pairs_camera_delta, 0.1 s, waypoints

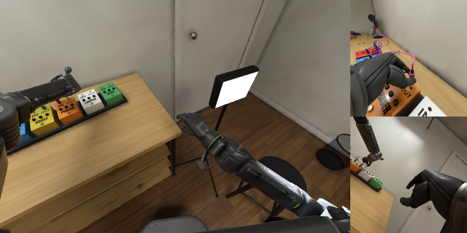R 20 21 506, -53 -10 84, -37 -86 -34, 15, tips 13 20 104, 13 59 105, 5 36 62, -8 34 55, -18 33 50. L -557 -119 680, -27 -1 96, 95 -15 26, 3, tips 14 -27 104, 14 -49 106, 5 -38 53, -8 -36 47, -18 -35 43. Base. Head -6 49. Camera 559, 0 -65 -76

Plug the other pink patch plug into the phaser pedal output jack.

R: position x=+0 y=+0 z=+0 grip=-1 index index_x=+0 index_y=+0 index_z=+0 middle middle_x=+0 middle_y=+0 middle_z=+0 ring ring_x=+0 ring_y=+0 ring_z=+0 little little_x=+0 little_y=+0 little_z=+0 | L: position x=+2 y=+7 z=+7 rotation rx=-0.8 ry=-0.8 rz=+0.7 grip=-3 thumb thumb_x=-1 thumb_y=-11 thumb_z=-4 index index_x=+1 index_y=+10 index_z=-4 middle middle_x=+0 middle_y=+0 middle_z=+0 ring ring_x=+0 ring_y=+0 ring_z=+0 little little_x=+0 little_y=+0 little_z=+0 | base forward=+0 left=+0 turn_left=+0.0 | head pan=-0.1 tilt=-0.1
